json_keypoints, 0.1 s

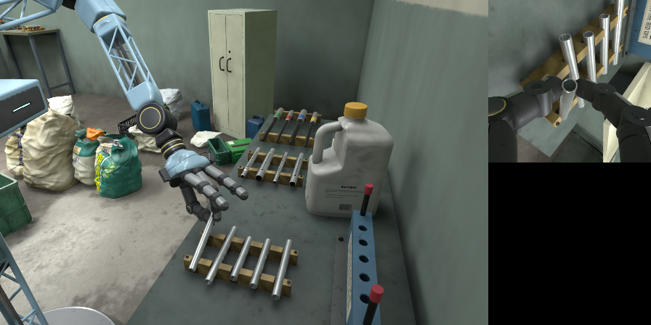R 582 100 896, 54 -54 -65, 53 -38 76, 8, tips 0 -18 175, 30 104 173, 0 13 177, -30 104 172. Camera 677 -473 1364, -3 87 -49, 100 3 0
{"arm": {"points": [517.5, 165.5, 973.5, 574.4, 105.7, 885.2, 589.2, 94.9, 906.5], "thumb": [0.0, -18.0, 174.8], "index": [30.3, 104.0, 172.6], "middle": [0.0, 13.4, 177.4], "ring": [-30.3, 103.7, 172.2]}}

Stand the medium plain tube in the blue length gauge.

{"arm": {"points": [507.3, 158.0, 990.6, 576.1, 99.5, 910.9, 583.8, 90.2, 926.9], "thumb": [0.0, 8.7, 161.2], "index": [30.3, 103.2, 173.2], "middle": [0.0, -24.0, 154.3], "ring": [-30.3, 98.4, 174.9]}}
